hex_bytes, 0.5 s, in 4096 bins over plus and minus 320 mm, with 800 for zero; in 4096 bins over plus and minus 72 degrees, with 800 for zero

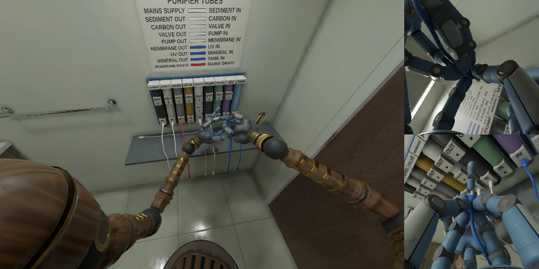R 139 457 566, -48 23 85, 4 97 -24, 10, tips 0 -15 179, 17 0 179, 0 14 179, -13 0 179. L 125 465 592, 75 -64 18, 62 77 15, 7, tips 0 14 178, 116 0 177, -1 -13 178, -116 0 177. Base. Head 15 44. Camera 1586, 0 70 72, 100 0 0

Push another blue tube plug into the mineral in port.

800800800800800800FFF8008387DC7AA8047CA8017AE7C684D8037CA800800800800800800F0D7FA88384B800800800810748870800800800800800800800800
